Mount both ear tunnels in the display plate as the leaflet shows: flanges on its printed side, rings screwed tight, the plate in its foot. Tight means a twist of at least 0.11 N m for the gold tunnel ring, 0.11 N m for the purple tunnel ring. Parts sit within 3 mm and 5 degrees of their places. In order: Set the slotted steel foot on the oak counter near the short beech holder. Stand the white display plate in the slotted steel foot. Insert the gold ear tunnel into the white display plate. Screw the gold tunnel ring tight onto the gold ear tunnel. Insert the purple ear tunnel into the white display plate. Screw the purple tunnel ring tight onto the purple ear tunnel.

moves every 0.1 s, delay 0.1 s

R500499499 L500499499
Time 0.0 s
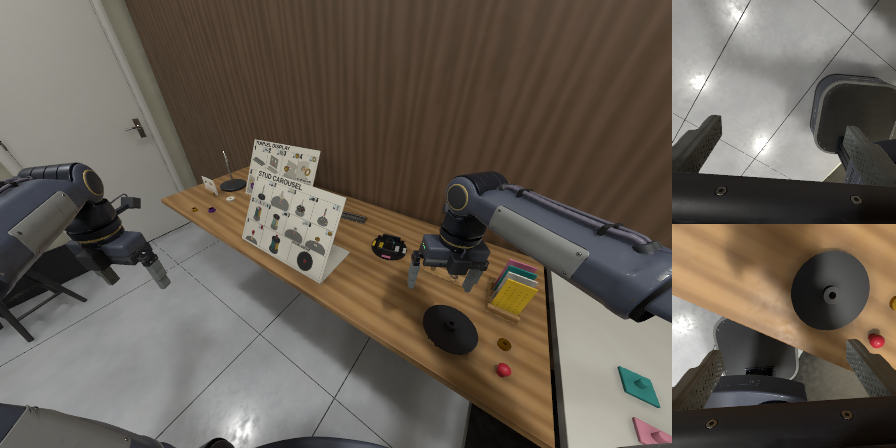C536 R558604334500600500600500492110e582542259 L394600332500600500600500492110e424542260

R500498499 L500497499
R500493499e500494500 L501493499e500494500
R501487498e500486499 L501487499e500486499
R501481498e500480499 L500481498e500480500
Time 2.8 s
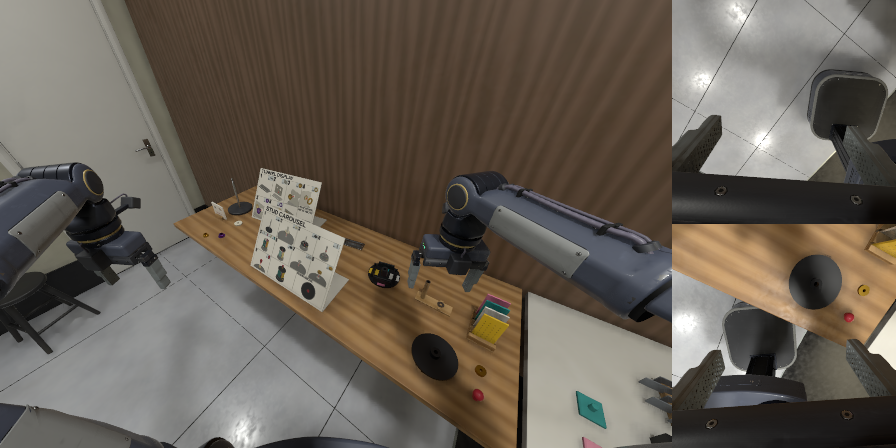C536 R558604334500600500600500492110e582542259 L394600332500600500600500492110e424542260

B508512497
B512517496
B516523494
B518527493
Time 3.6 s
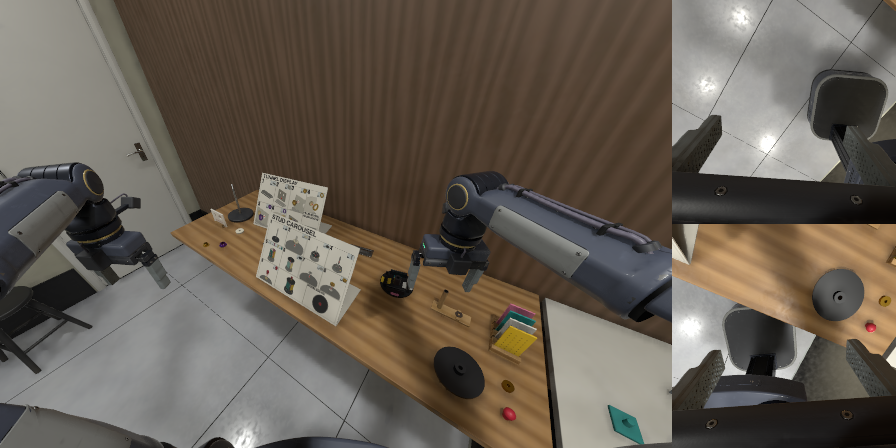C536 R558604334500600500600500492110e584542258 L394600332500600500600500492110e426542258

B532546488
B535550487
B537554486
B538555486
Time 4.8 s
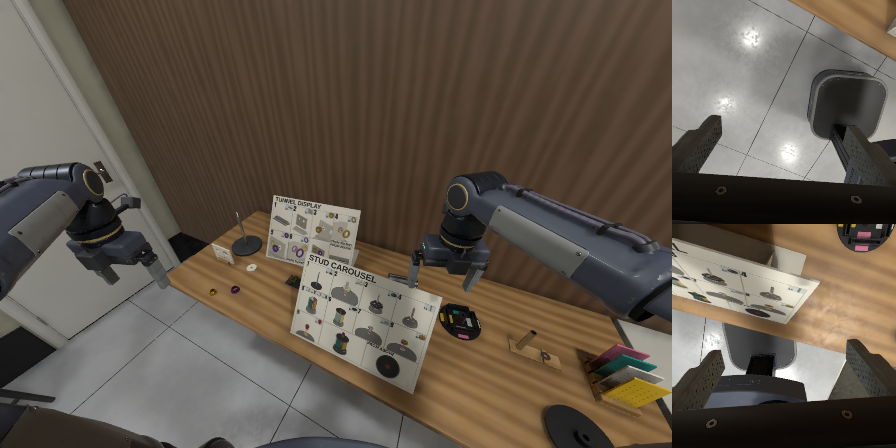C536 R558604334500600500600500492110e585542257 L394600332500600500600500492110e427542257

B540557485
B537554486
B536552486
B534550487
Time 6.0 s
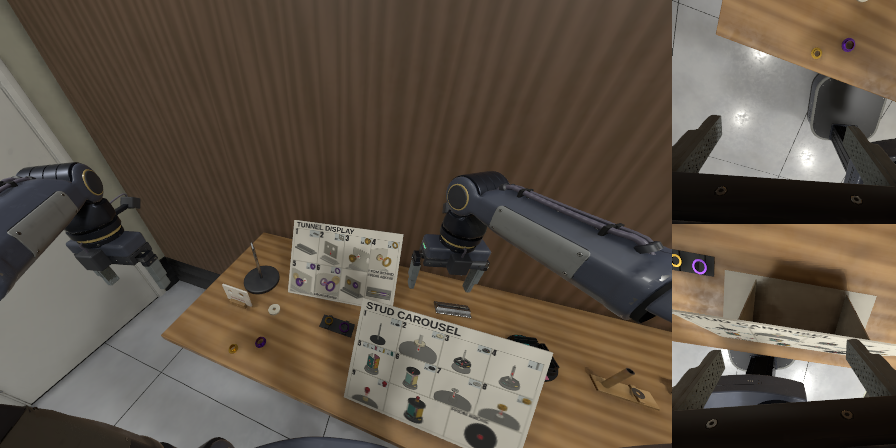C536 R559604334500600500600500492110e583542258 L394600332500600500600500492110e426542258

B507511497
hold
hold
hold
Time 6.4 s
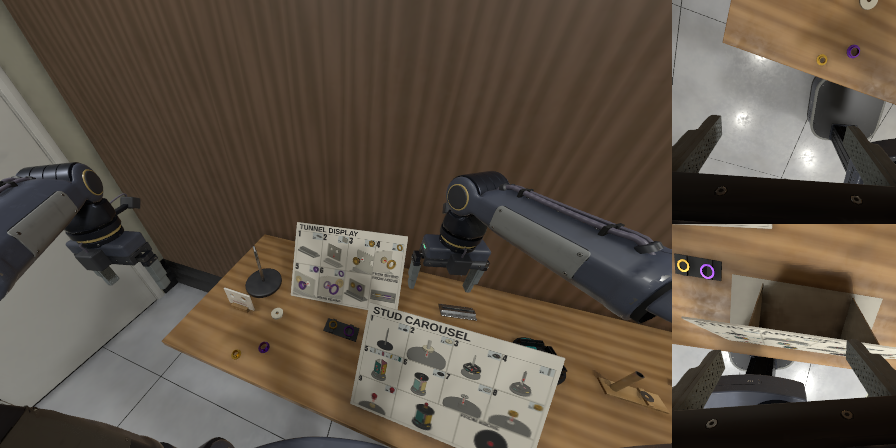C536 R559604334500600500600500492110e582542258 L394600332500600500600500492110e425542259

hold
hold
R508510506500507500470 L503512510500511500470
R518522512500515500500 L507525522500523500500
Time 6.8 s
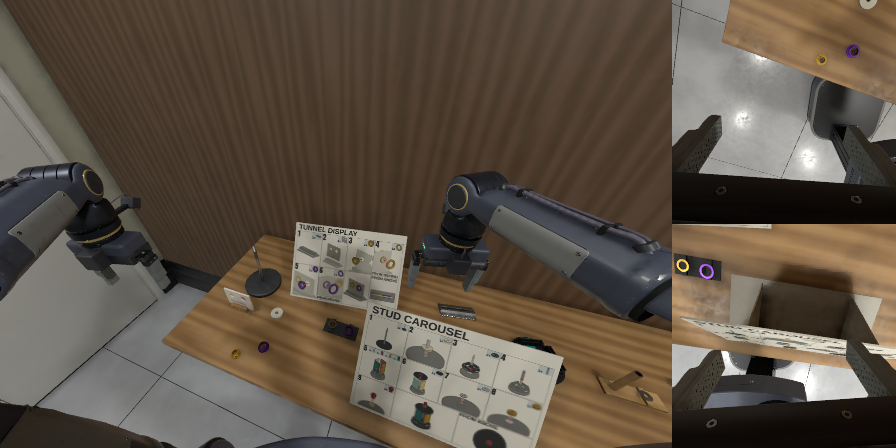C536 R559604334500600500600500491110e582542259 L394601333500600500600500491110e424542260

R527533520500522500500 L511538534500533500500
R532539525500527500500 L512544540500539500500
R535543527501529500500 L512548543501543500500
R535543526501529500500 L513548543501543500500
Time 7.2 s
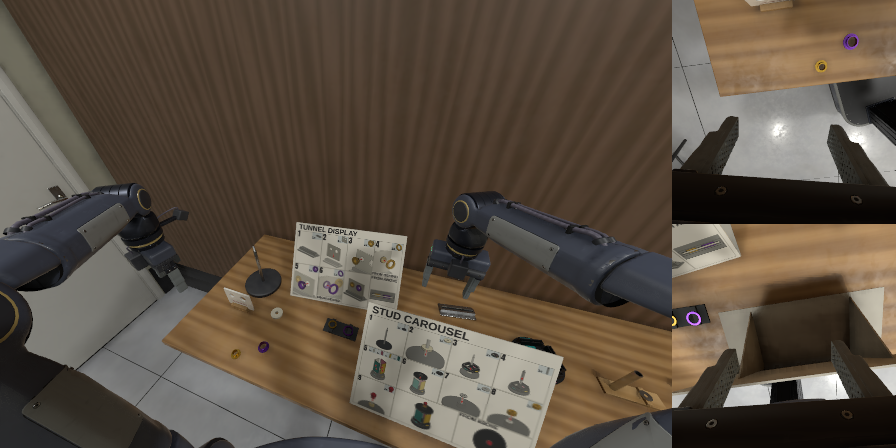C536 R571619344500600499590500457080e582543267 L398618348500600499581499442080e420545272

R535543525501530500500 L512547542501543500500
R535543526501530499500 L513548543501544500500
R535544526501530499500 L512550544501544500500
R535543527501530500500 L512549542501542500500
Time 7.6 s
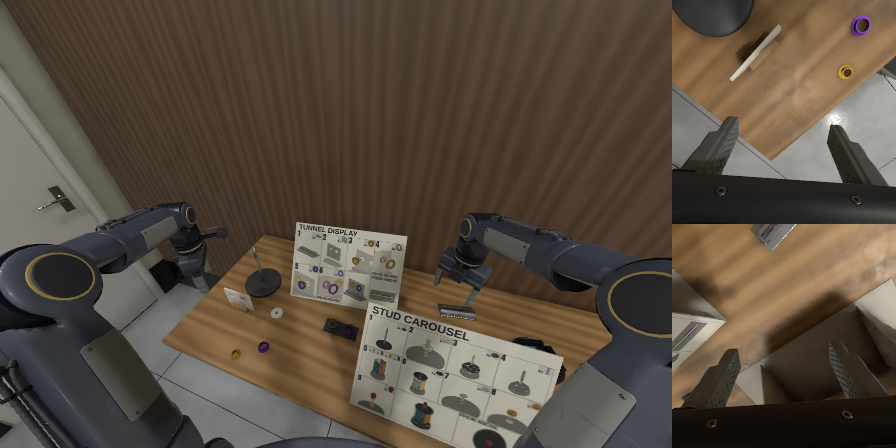C536 R586639356500600499563499422080e584549281 L403640367501600499528499404080e414555291

R535543526501530500500 L510547534501539500500
R534543526501529500500 L507544525501534500500
R534544526501529500500 L503536513501522500500
R533546525501530500500 L501526504501510500500
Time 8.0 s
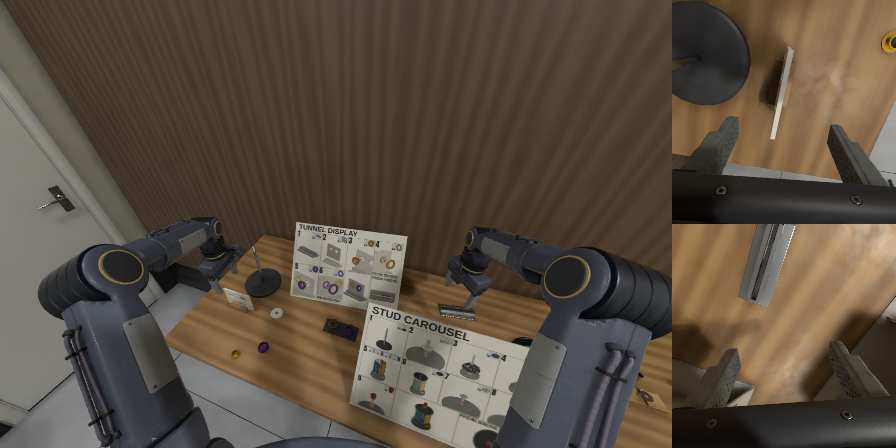C536 R600658367500600499523500403080e586560297 L407660381501600499475499403080e411569307

R527544520501528499500 L500513500501503501500
R518539514501522499500
R509532507501513500500 L500499499501500500500
R503524502501506500500
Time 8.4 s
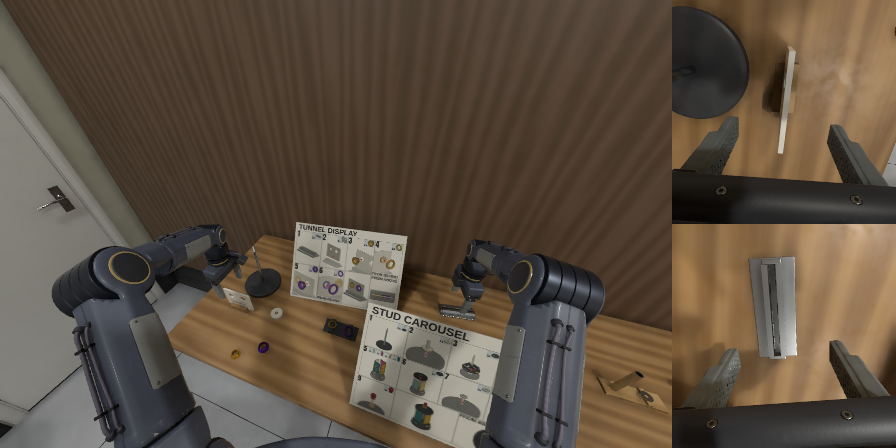C536 R611676375500600499486499401080e588576310 L407665381500600500470500405080e410573310

R499511500 L500499498
hold
R500499499
hold
hold
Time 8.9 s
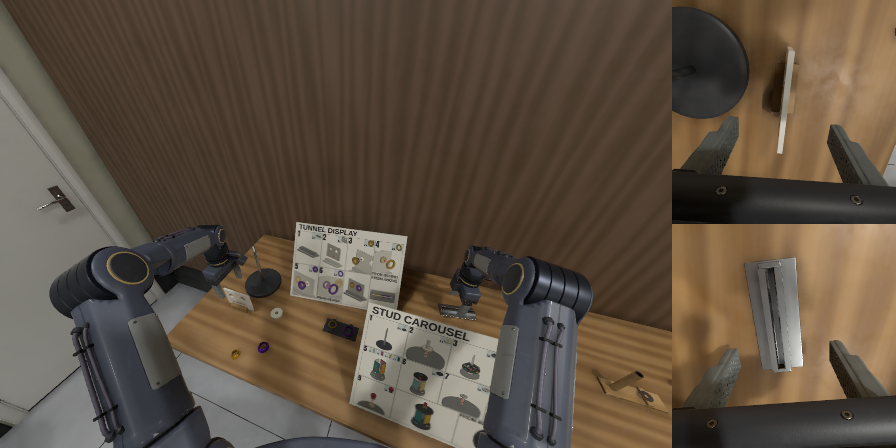C536 R611681375500600500484500401080e589580313 L407665381500600500470500405080e410573310

hold
hold
R500498498 L500498498
hold
R500499499
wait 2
R508512500500499500462 L506513497500501500462
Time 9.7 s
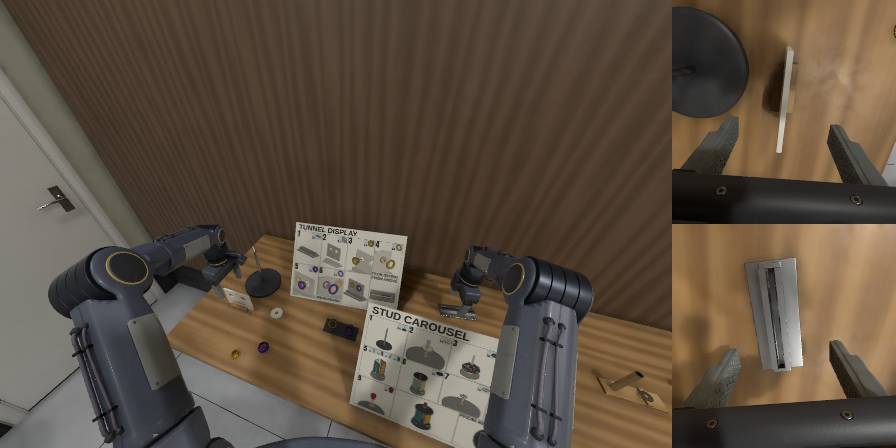C536 R611681375500600500484500401080e589579313 L407665381500600500470500405080e410572310

R515524501 L510525496500502500500
R512527501 L508527497500502500500
R504520501 L504520498
R501511499 L500511498
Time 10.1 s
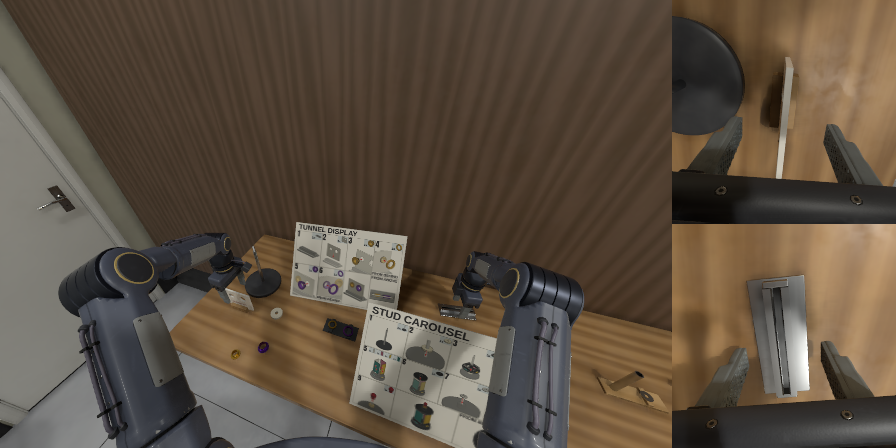C536 R615689376500600500484500401058e591586315 L410673380500600500468500405066e410575312

hold
R500500499 L500499499
hold
hold
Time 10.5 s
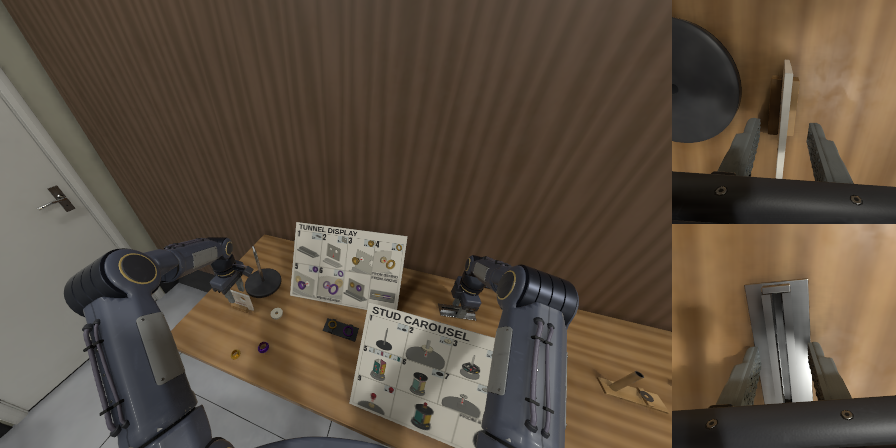C536 R615692376500600500484500401042e592588316 L410676380500600500468500405042e409576313

hold
R500499499500500500460 L500499499500500500460
R500499499500500500460 L500499499500500500460
R500499499500500500460 L500500499500500500460
hold
R500499499500500500466 L500499499
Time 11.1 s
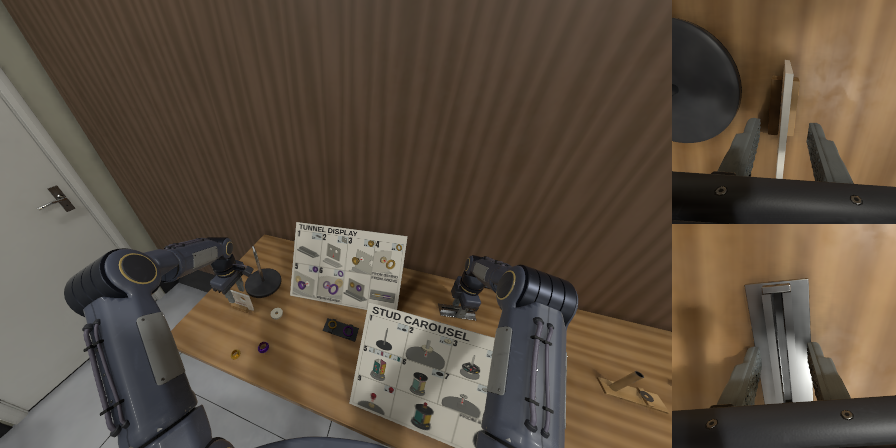C536 R615692376500600500484500401034e592588316 L410676380500600500468500405042e410577313

L500499499500500500470
hold
hold
hold
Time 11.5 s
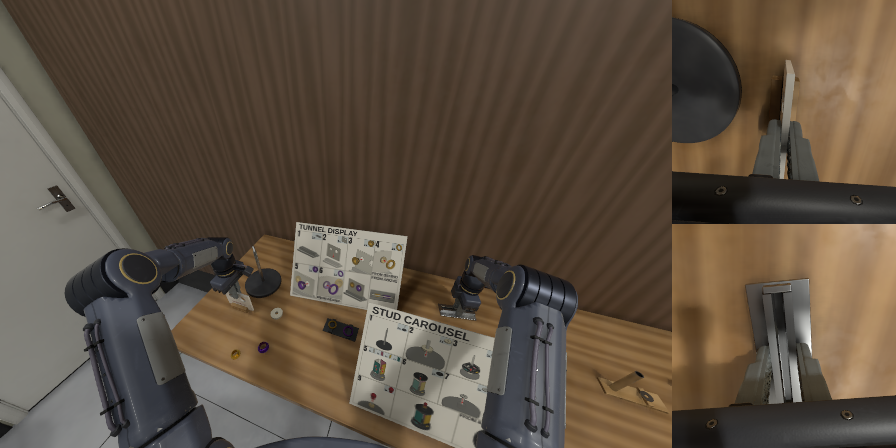C536 R615692376500600500484500401022e592588316 L410676380500600500468500405005e410577313

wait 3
R499485498 L500489499
R497470497 L500479499
R488455493 L500472498
R477447486e490459479 L500470498
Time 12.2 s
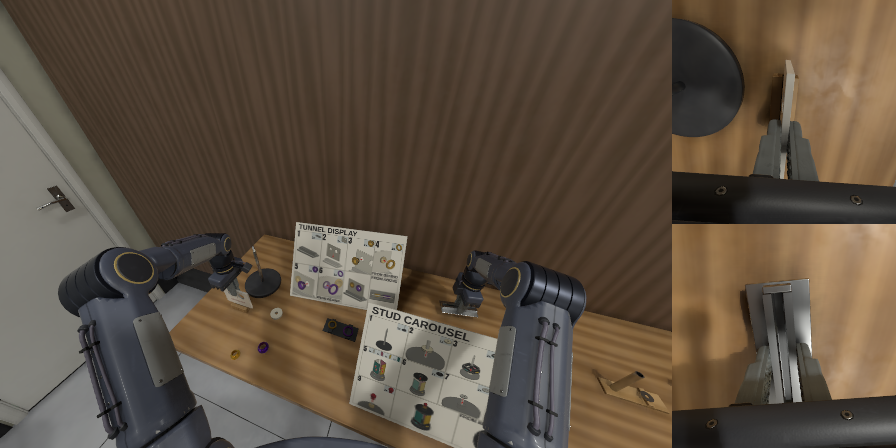C536 R614684375500600500484500401022e591584314 L410671380500600500468500405005e410575311

R469445482 L500475499
R464445480 L500481499
R463448480 L499491499
R463448480
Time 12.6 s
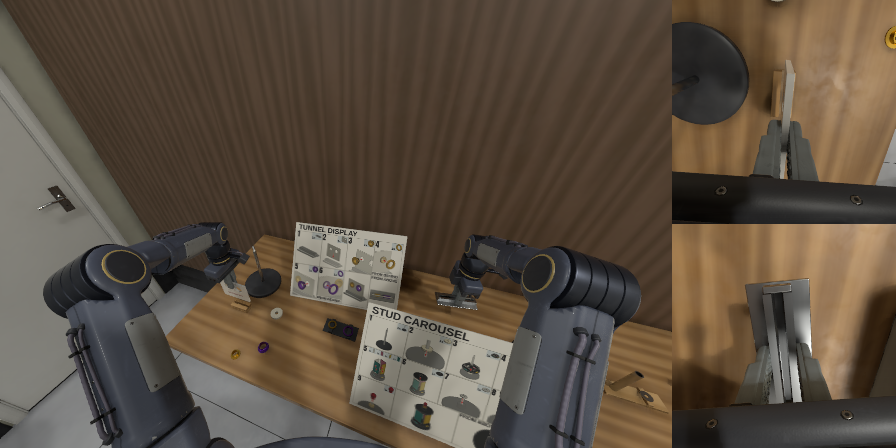C536 R601662368500600500484500401022e585565303 L410662380500600500468500405005e411570308

R465449479 L500499499
R464448479
R463448479
R465450479
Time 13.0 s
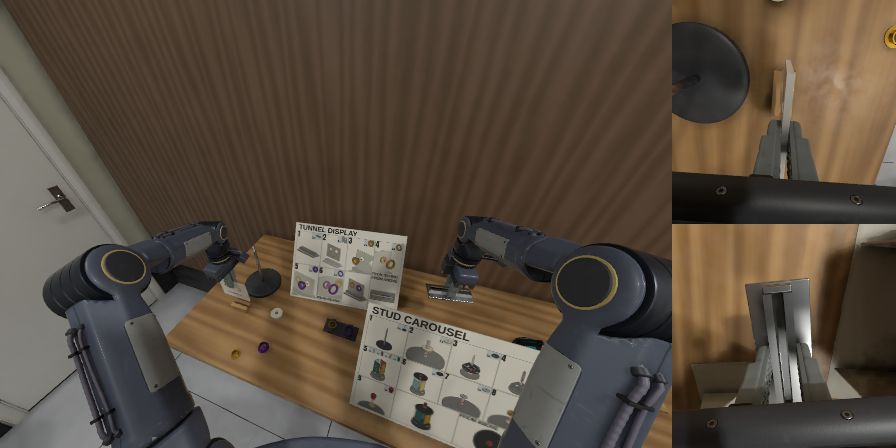C536 R585640359500600500485500401022e578551289 L410661380500600500468500405005e411570308

R468454481
R471459484
R478469488
R485477491
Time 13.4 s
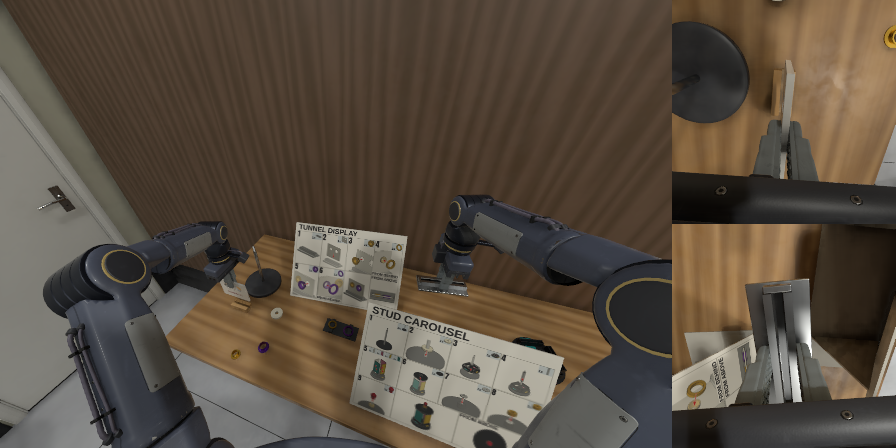C536 R572622352500600500485500401022e575544276 L410661380500600500468500405005e411570308

R493488495
hold
R500498499
hold
hold
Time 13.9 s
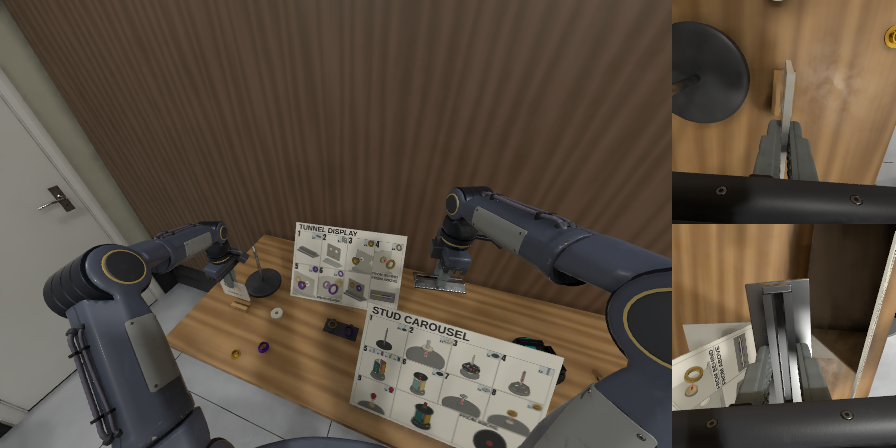C536 R569618350500600500484500401022e575543273 L410661380500600500468500405005e411570308

B498505500
B496512500
B493521500
B489530501
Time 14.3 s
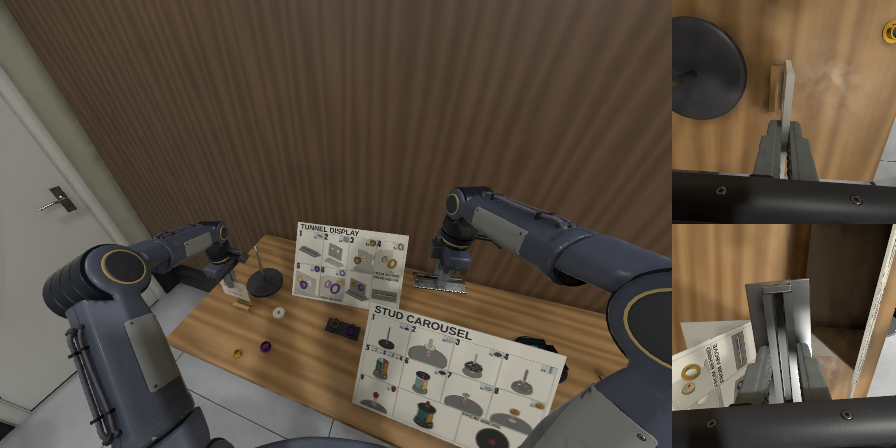C536 R569618350500600500484500401022e575543274 L410661380500600500468500405005e411570308

B486538501
B484544501
B482550501
B480555501
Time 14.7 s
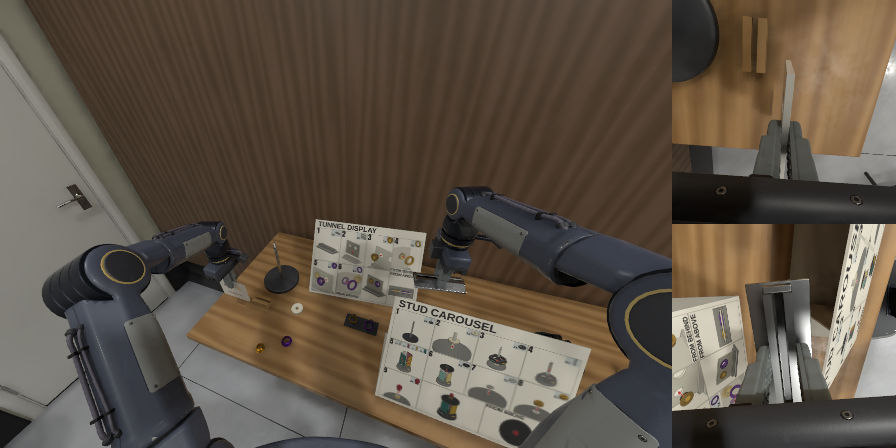C536 R569618350500600500485500401022e577543274 L410661380500600500468500405005e413570309

B478560501
B477563501
B477566501
B477565501
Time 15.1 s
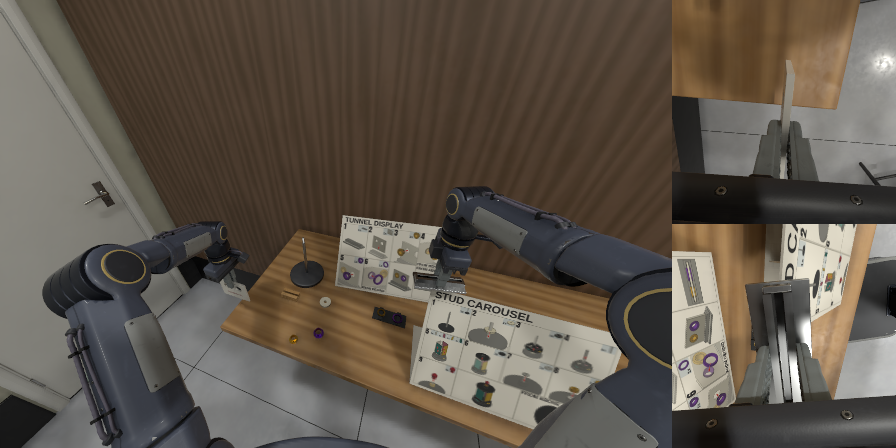C536 R569618350500600500484500401022e578543274 L410661380500600500468500405005e415570309

B477564501
B476564501
B477562501
B480557501
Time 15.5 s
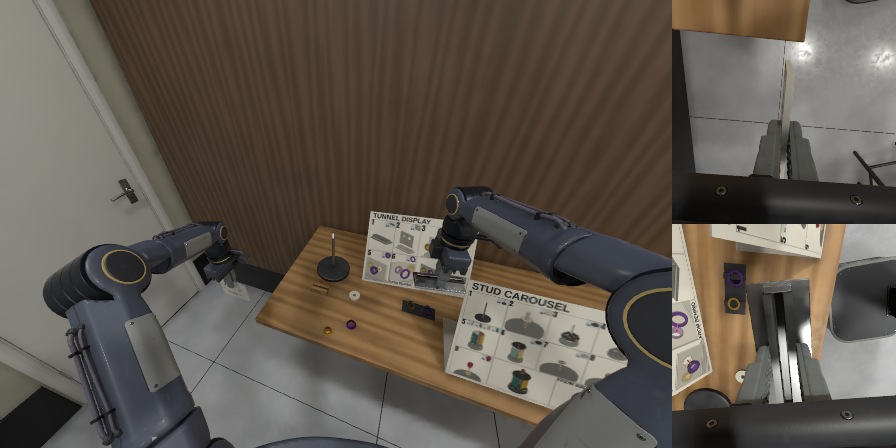C536 R569618350500600500484500401022e578543274 L410661380500600500468500405005e415570309

B482551501
B484544501
B486538501
B489530500
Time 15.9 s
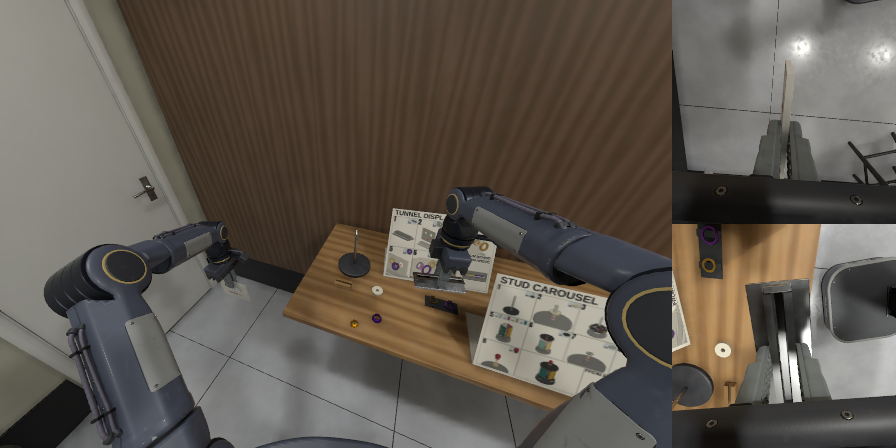C536 R569618350500600500484500401022e578543274 L410662380500600500468500405005e414570309

B492522500
B495513500
hold
hold
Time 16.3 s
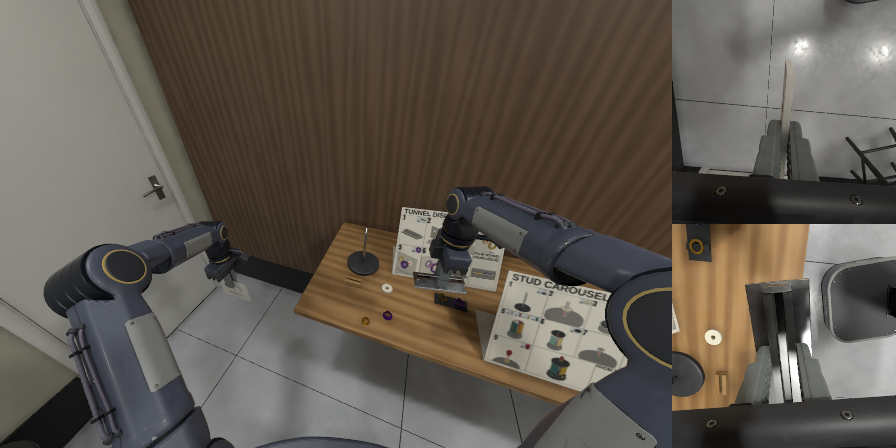C536 R569618350500600500484500401022e576543274 L411662380500600500468500405005e412570309

hold
hold
hold
hold
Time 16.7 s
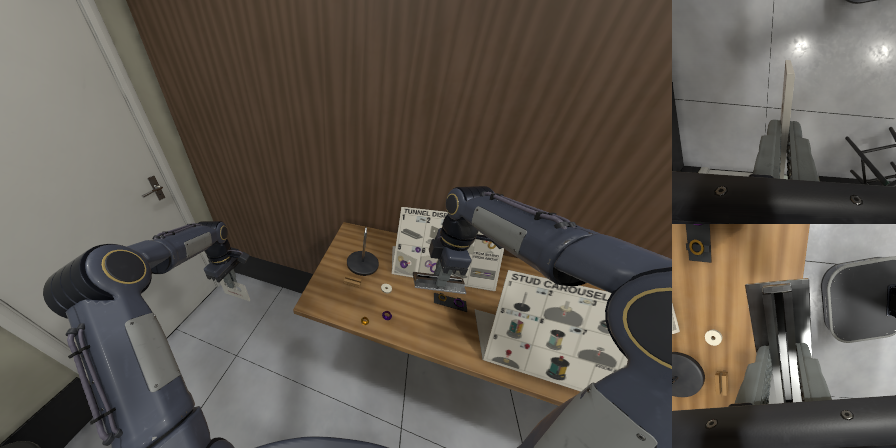C536 R569618350500600500484500401022e575543273 L410661380500600500468500405005e411570308

hold
R490507503500489500500 L504499501500488500500
R477516508500476500500 L508499504500475500500
R466525512500465500500 L511499508500464500500
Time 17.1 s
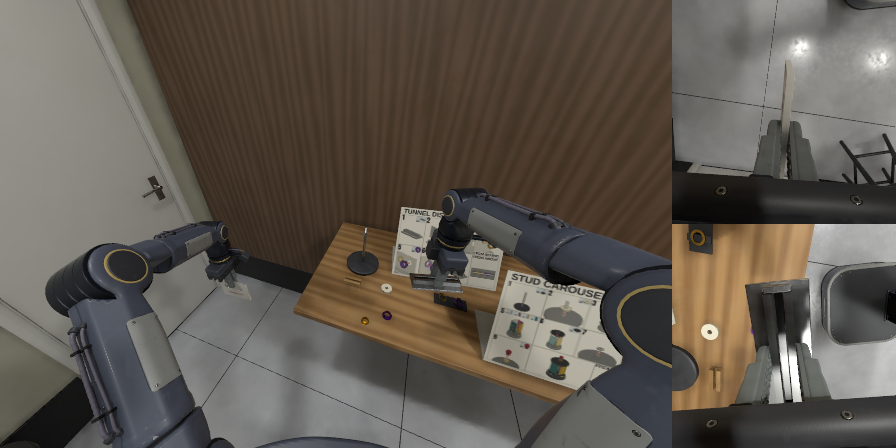C536 R566620352500600500496500400022e575543275 L411661381500600500479500402005e412570309

R460530515500458500500 L513499509500457500500
R458532515500456500500 L514499509500455501500
R456533515500454501500 L515499509500453501500
R456532516500454501500 L515499509500453500500
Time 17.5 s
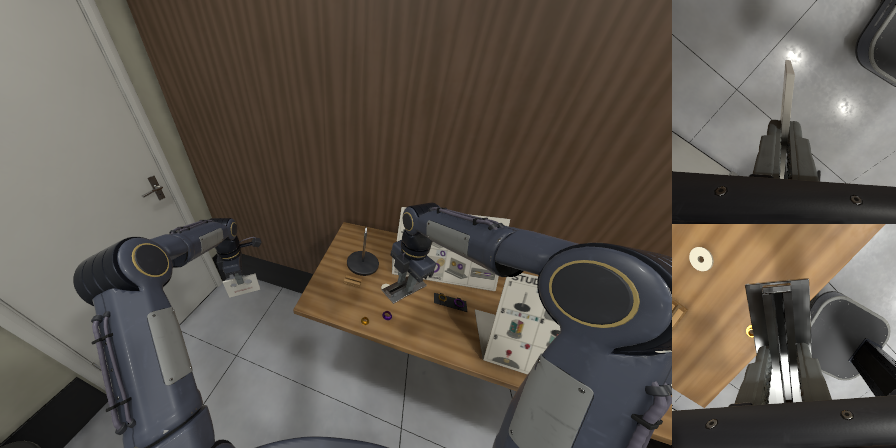C536 R548634358501600500555499417022e570547286 L416662385500600499541499409005e418570313

R456533516500453501500 L515499509501452500500
R455533516500453501500 L515499509501452500500
R457532516501455500500 L515499509500453500500
R457532516501455500500 L515499509500453500500
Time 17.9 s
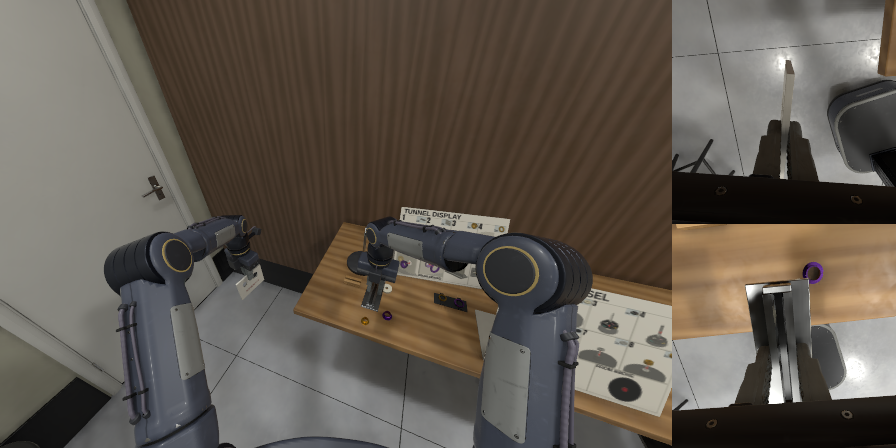C536 R529650365500600499596500472022e564556301 L423662389500600500591500459005e425570317

R456533516500454501500 L515499509500452500500
R456532516500454501500 L514498509500452500500
R456533516501453500500 L515499509500452500500
R458533516501454500500 L515499509501453500500
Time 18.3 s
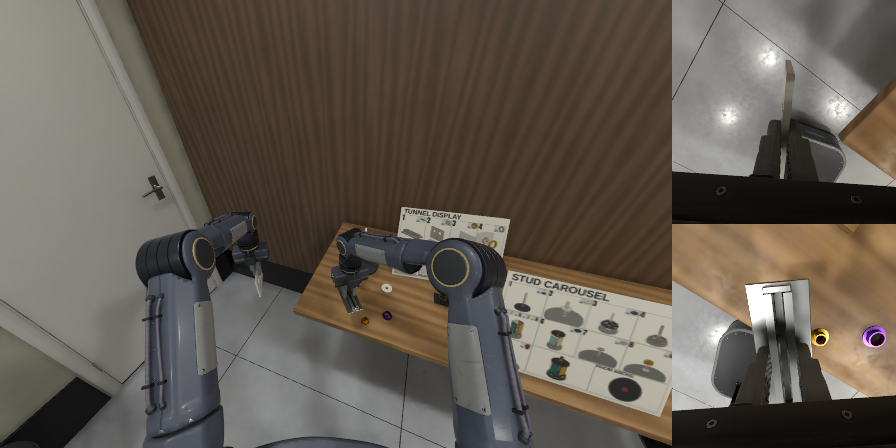C536 R510665372500600499591500540022e554570315 L429662394500600500596500529005e433571321

R459534515501455501500 L515499509501453500500
R465534513501458501500 L514498508500457500500
R474531509501465500500 L512499506500463500500
R486527505501477500500e488532511 L509499505500471500500
